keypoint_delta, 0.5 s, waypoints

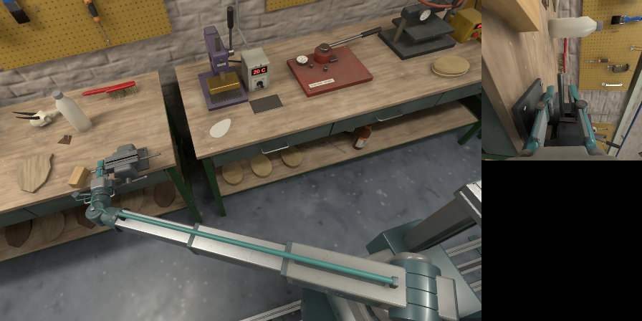R -624 909 581, -28 10 96, -2 -100 10, 22. Base. Camera 991, -5 84 54, 100 6 0

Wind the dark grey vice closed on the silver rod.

R520474441502524493500525501 B500500500
